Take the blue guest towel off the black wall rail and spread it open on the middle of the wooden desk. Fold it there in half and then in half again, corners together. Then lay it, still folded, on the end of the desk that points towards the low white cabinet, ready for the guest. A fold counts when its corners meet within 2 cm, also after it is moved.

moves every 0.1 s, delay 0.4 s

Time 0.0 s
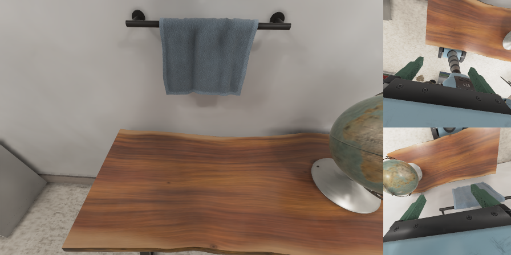C545 R544494340500600500400500508110e567476279 L462499305500600499600500492110e405469263

hold
R500503500e500503500 L500503500
R500510500e500510500 L500510500e500510500
R500518500e500517500 L500518500e500517500
R500521500e501521500 L500521500e500521500
R500519500e499521500 L500519500e501521500
R500514500e498515500 L500513500e501515500
Re499506500 L500505500
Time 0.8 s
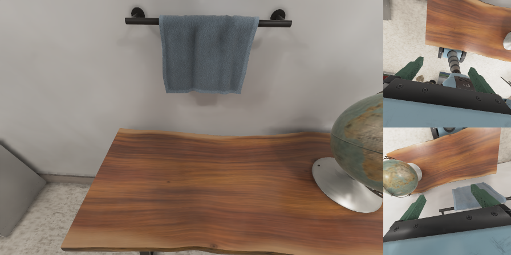C545 R544494340500600500400500508110e567475279 L462499305500600499600500492110e405468263

hold
hold
hold
R499508504501502502460 L502508507501503499460e497506510
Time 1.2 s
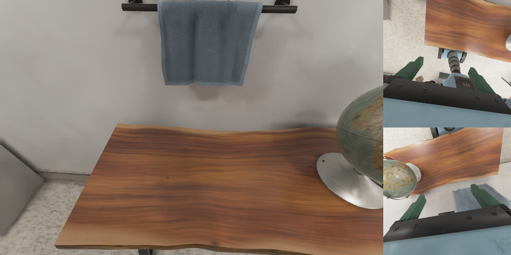C545 R544493340500600500400500508110e566475279 L462498305500600499600500492110e405469263

R498517508503503505460 L506516514501507498460e495513519
R497527514505505507460 L510525523501511496460
R495534518507507509460 L513532530502514495460
R494539520508508511471 L514537533503516494463
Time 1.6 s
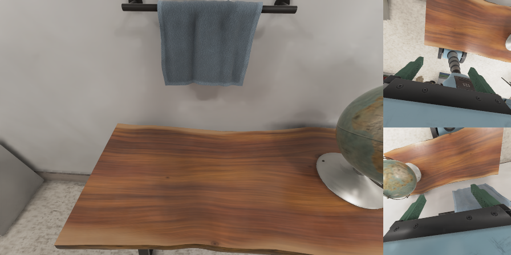C545 R544494340499600501400499508110e567476279 L462499305500600500600500492110e405469263

R494542521509508512500 L514540535504518494500e499518525
R494543522509509513500 L515541536504518494500e502519526
R495542522509509513500e526513500 L516540536503518494500e504522527
R495542522509509512500e522514501 L516540536503518494500e505524527
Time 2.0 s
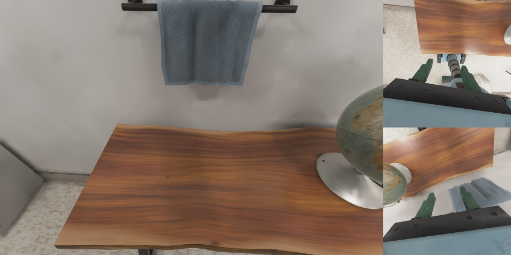C545 R542507347489599510402487516053e577477278 L467511316506600502596494474060e403475273

R494543522509509512500e520516503 L515541536504518494500e506525526
R495541520508509514500e520518504 L515540536506519494500e507525524
R496538517506510516500e520520503 L515538535508521494500e506525522
R498530511504510517500e521519501 L514531530513522496500
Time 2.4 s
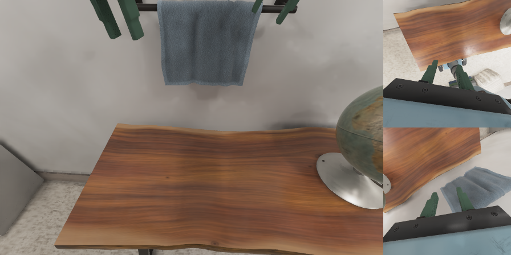C545 R540526357473593526409466526046e590483278 L473529332516599503584488448045e404484284

R499523504502509519500e523519498 L512524524517522497500
R500517498499509520500 L511517518520522497500
R501515495498509521500 L510513516521522498500
R502513494497509521500 L509511514522521498500
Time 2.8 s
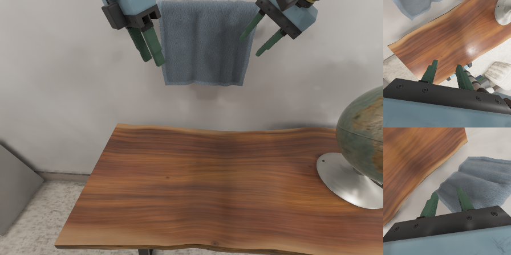C545 R538543365459582540424445534046e598491280 L480547347526596506563487423045e407495295

R503511493496508522500 L509510513522520498500
R502508492496508522500 L508508511522520498500
R503508491496508522500 L508507510522520498500e489512498
R503506490496507522500 L509507509522520498500e490512498
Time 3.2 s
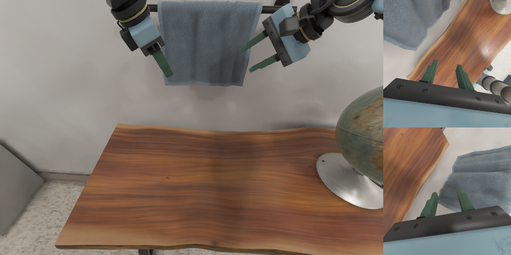C545 R538552364441567546449426544046e609500278 L485554356535591524533512406045e405502299

R503506490495507522500 L509506509522520499500
R504506490495508523500 L508506509522519499500
R504506490495508523500 L508505508522519499500
R505506491495507522500 L507506507523519499500
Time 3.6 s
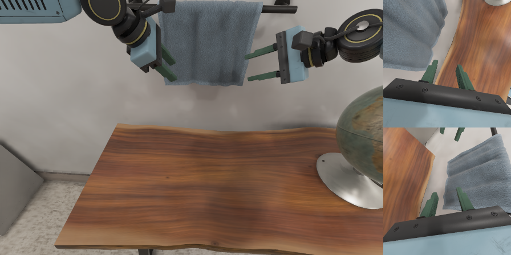C545 R539555360428548551482417553046e620512274 L489558360548578540505543410045e400508298

R505506492495506521500 L506506506524518500500e492515499
R505506494496506520500 L504506506523516501500
R504506496496506519500 L503506506522514501500
R504508498495506519500 L501507506522513502500
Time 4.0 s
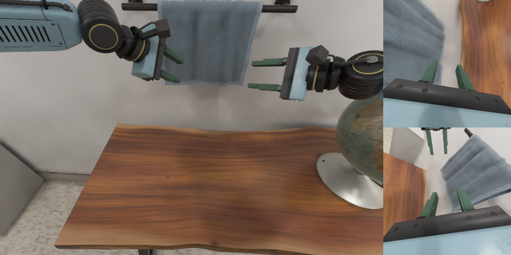C545 R541558356422525557518421559046e628529267 L493560364562562547481571432045e396515298

R504509499495506519500 L500507507524513503500
R505509500496505518500 L499508507526512504500
R505509502496504517500 L497510506527511505500
R504510505496504516500 L495511506527509506500
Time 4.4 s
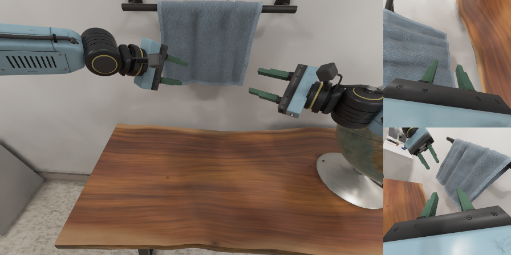C545 R543560353422508562542433561046e631549261 L495563366573547550469587462045e393522298

R503511507496504515500 L492511507528506506500
R503512509496503514500e482529497 L489511508529502507500
R502512512497502513500 L487511507529499507500
R501512514497501511500 L484511507529497507500
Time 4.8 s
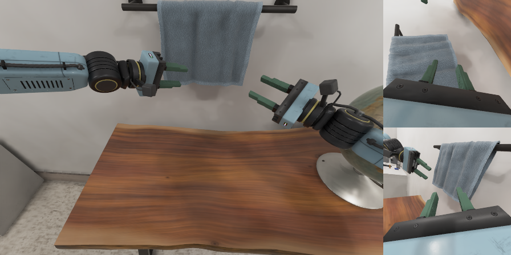C545 R545565354428491569564454561046e627569255 L494567369581530551460591510045e391529298

R500513515497500510500 L483512507529495507500
R499513516497500509500 L483511507529494506500
R500513517497501509500 L483511506529494506500
R500512516497501509500 L483511506528494506500
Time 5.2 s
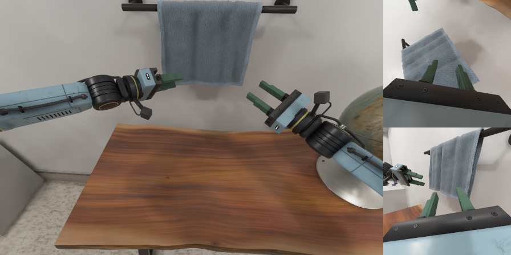C545 R546570358434480572574471560046e619583253 L489572372579514559451573548045e388551294

R500512515497500508500 L483510505526494505500
R500510513498500507500 L486509504522495504500
R500508510498500505500 L490507503518496504500
R500506508498500504500 L492505502514497503500e512515493
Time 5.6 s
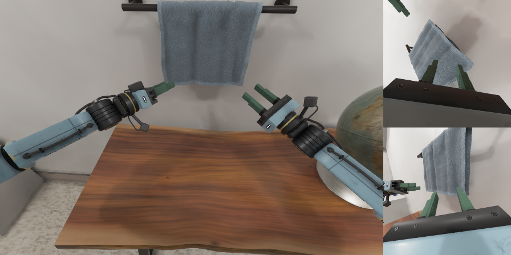C545 R546576365437474573578485561046e611590256 L481577375573494568440541569045e390576283

R500505507499500504500 L493504501512497502500e509510495
R500505506499500503500 L494503502511497502500e509509497
R500504506499500503500 L495503501509498502500e509508498
R500503504 L497502501506499501500
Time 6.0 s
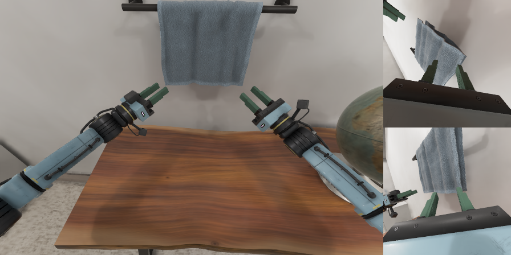C545 R546580371440471574579495562046e605593259 L475581377570477568433514573045e398591276

hold
L499500500
hold
L500500500
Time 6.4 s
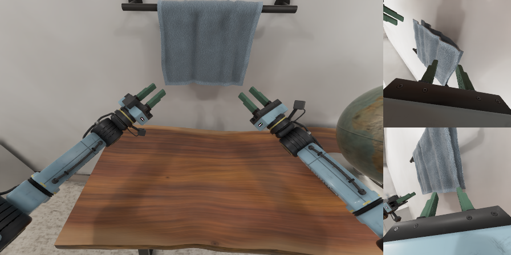C545 R546582373441468574579500562046e602594261 L473582377568469567430501572045e402594274

R501500505 L501500505
R503499513 L503501513
R504498520 L504501520
R504498523 L504501524
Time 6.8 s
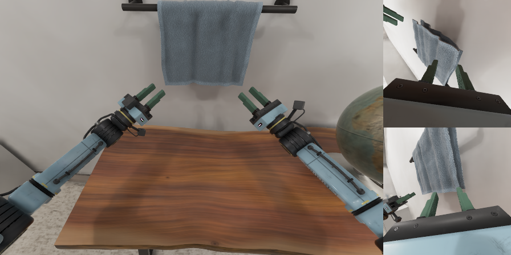C545 R546582373441469575579500562046e601594262 L472582377568469566430500572045e402595274

R499497522 L508501522
R491497518 L513500517
R487498513 L517499511
R485498508 L517499506
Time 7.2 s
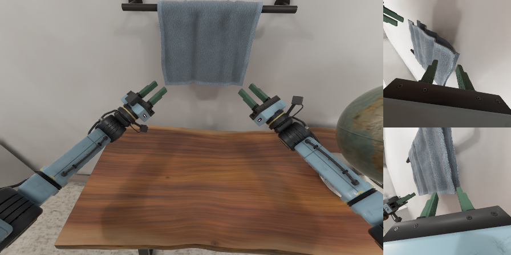C545 R547581380441468575579499562046e600592266 L474582384568469566430500572045e405594278

R488499504 L512499502
hold
L501499500
L500500500
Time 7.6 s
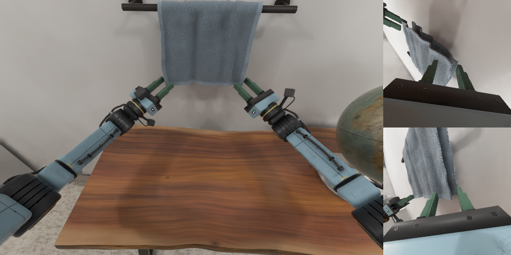C545 R544581387441469575579500562046e595590274 L480583390568469566430500572045e413592285

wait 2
R500500500500500500460 L500500500500500500460
R500500500500500500460 L500500500500500500460
R500500500500500500460 L500500500500500500462
R500499500500500500470
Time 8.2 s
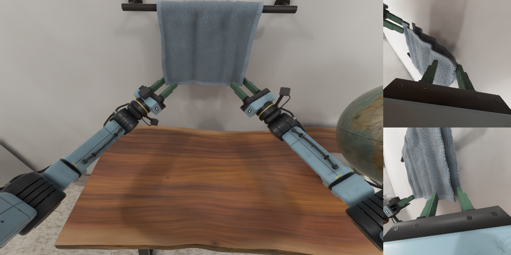C545 R541580388441469575579500562046e593590275 L482582391568469566430500572045e415592286

hold
R500500500
hold
hold
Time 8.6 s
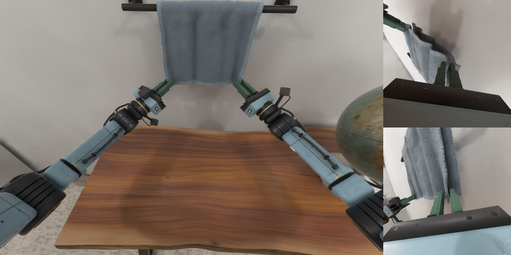C545 R541580388441469575579500562009e593590275 L482582391568469566430500572003e415592286

hold
hold
hold
hold
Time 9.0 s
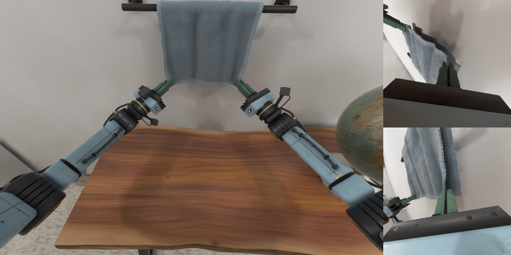C545 R541580388441469575579500562003e593590275 L482582391568469566430500572003e415592286

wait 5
R498494493496499501500 L498494493496501499500
R496487486492498502500 L496487485490502497500
R495479477487497502500 L494479474484503496500
R493473471483495502500 L493474467479505495500
R491468465480494503500 L492470461475506494500
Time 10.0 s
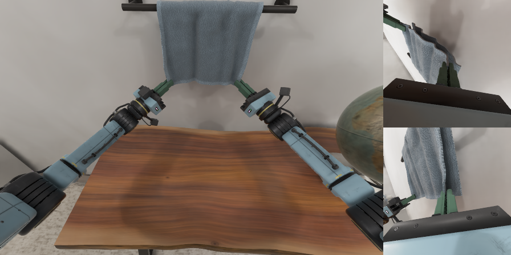C545 R541580387441469575579500562003e593590275 L482582390568469566430501572003e415592286

R489467462478493503500 L491467458473506494500
R489466460477493503500 L491465456472506494500
R490467460477493503500e533436497 L491466456472506493500e458436490
R490468462479493503500e524440496 L491468458473505493500
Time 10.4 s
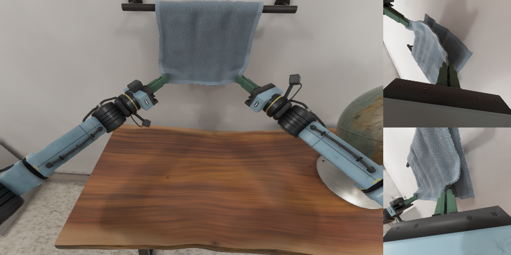C545 R538570377438483577575517564003e606584270 L479572379570483569435525572003e398586281

R490470464480494503500e517440496 L491469460475505494500
R489468466480494502500e513441495 L488467460474502493500
R486466465480494502500 L485464459473499491500
R481464465481495502500 L483464459474496491500e484470469
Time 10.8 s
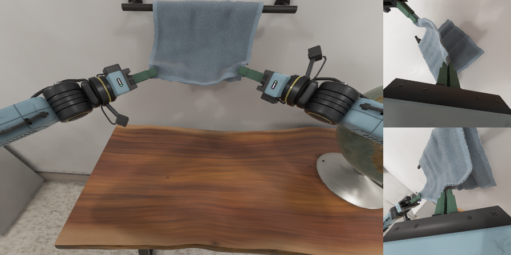C545 R534555359432505573568542560003e624559268 L475557359575504566445559559003e377562277

R478464466482495503500 L481464461474493491500
R476465468483495503500 L479466463474490492500
R476466470484495502500 L479467464475489492500
R476465471485495502500e489475509 L478467464475488492500
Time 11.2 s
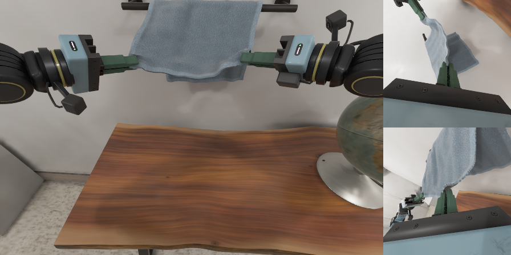C545 R530542346426521564561560552003e629535266 L470544344577519560453581535003e366540267

R476465471484496503500e487474509 L478467464475488492500
R476465471484496503500e486476510 L478466464475488491500
R476465471484496502500 L478465464474488491500
R476465471485496502500 L478466463474488492500
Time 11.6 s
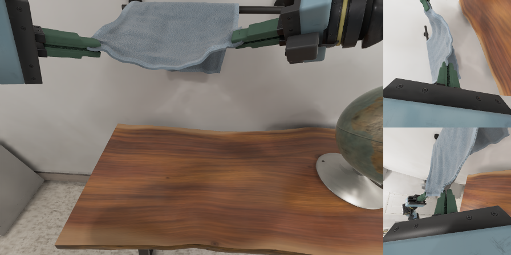C545 R518525330420534550555575536003e627523268 L459528325571536561463592489003e361533253

R476465471485496503500 L479466463475488492500
R478466473485496503500 L480468465475487492500
R479470476486496502500e481479507 L481471469475487491500
R481476485488497502500 L484478477476486490500e503488507
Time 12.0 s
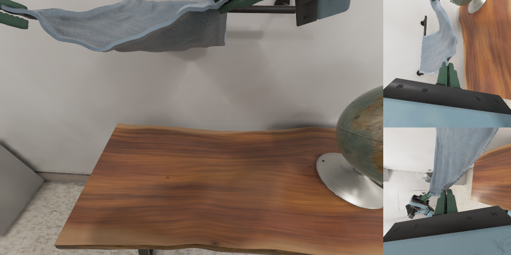C545 R507509317416541536550584520003e620512272 L449513308565551557480583448003e360529247

R484483495491498502500 L488488487478485489500
R483493513494498502500 L490497494479483489500
R478503532496499501500 L491503498480483489500
R473511546497499501500 L494506501481483489500
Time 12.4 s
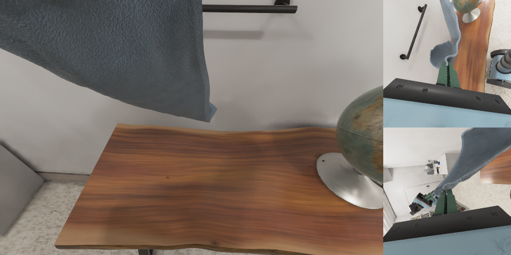C545 R498495306413545521547588504003e612502277 L440500293561563548502559419003e362525251

R471517552e466510527 L498509503482483490500
R470520554e464510524 L504511505483482490500
R469519553 L508512508483481489500
R466520551 L510514511482481489500
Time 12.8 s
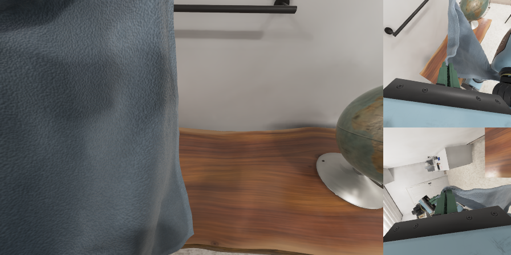C545 R489493315412545515545589498003e603500284 L435500290561567542531529410003e362524250

R463520549 L511515514482480488500
R463520546e448511514 L513515517482480488500
R463519542 L513515519482481489500
R466517537 L512514521483482490500
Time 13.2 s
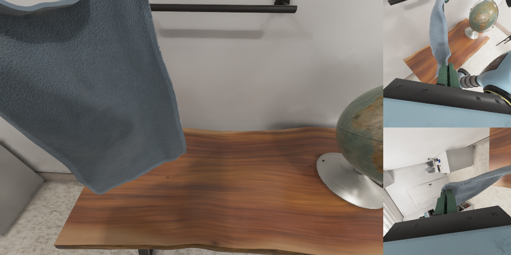C545 R475502338412545514545589497003e586506296 L438505293560569541558498419003e361524250

R470516531 L509512521485483490500
R478512523 L506509517489487492500
R486507515 L504506511493491495500
R493503508 L503503506496495497500
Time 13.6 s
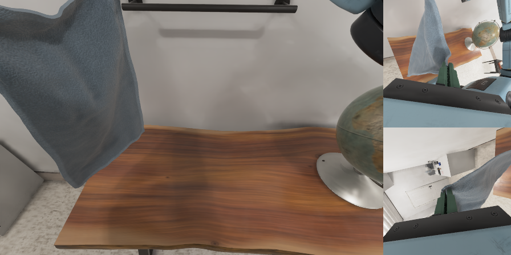C545 R459511357412545514545589497003e562512303 L443512301559571539576467444003e362524253

L501501503498498499500
hold
hold
hold
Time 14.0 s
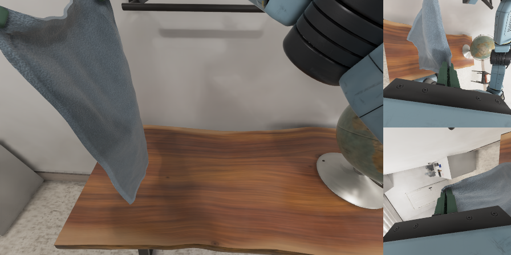C545 R450516366412545514545589497003e542515302 L446515308559571539580452464003e363524257

hold
R500500501
hold
hold
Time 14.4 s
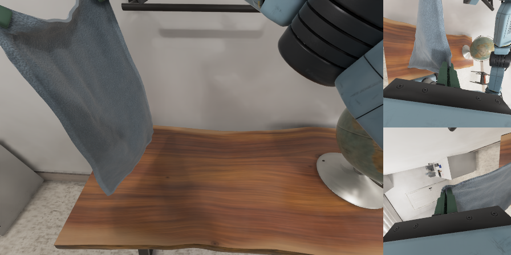C545 R450516367412545515545589497003e540515301 L446516308559571538580451465003e363524257

hold
hold
hold
hold
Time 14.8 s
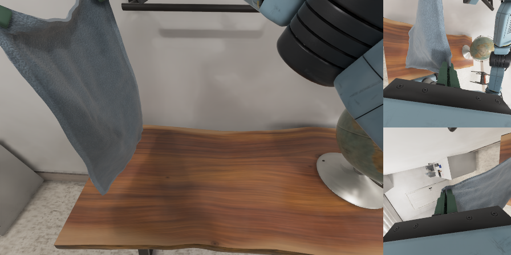C545 R450516367412545515545589497003e540515301 L446516308559571538580451465003e363524257

hold
hold
hold
hold
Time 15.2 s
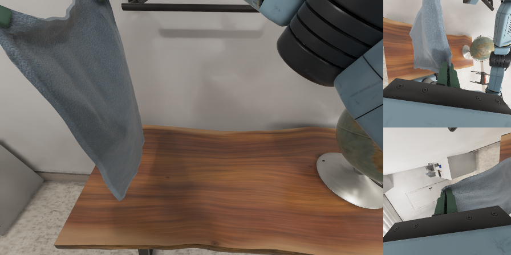C545 R450516367412545515545589497003e540515301 L446516308559571538580451465003e363524257

hold
hold
hold
hold
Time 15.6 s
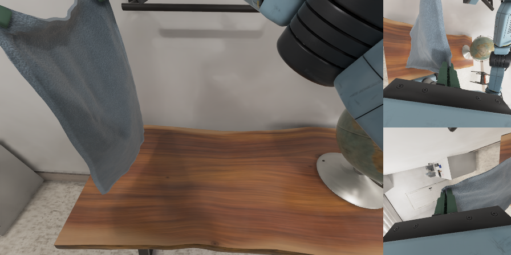C545 R450516367412545515545589497003e540515301 L446516308559571538580451465003e363524257

hold
hold
hold
hold
